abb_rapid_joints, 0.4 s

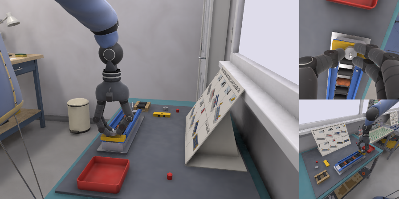R joints 121 38 -121 128 -67 12 2, 605 -178 92, 0 0 -100, -99 11 0, 15, tips 0 -19 176, 15 18 177, -15 18 177. Torso joints 581. Base. Camera 665 -941 442, 8 95 -30, 100 -8 1
MoveAbsJ [120.8,38.2,-121.3,127.7,-66.9,12.0,1.9], vmax, fine, tool0;
g_MoveTo 14.6;
Set_thumb [0.0,-19.3,175.7];
Set_index [15.2,18.0,177.4];
Set_middle [-15.2,17.5,177.4];
Set_torso [581.4];
Set_base [0.0,0.0,0.0];

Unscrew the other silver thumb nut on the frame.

MoveAbsJ [122.1,37.3,-123.1,127.6,-65.2,12.7,-42.6], vmax, fine, tool0;
g_MoveTo 0.4;
Set_thumb [0.0,-10.2,171.9];
Set_index [15.2,10.3,174.6];
Set_middle [-15.2,10.0,174.7];
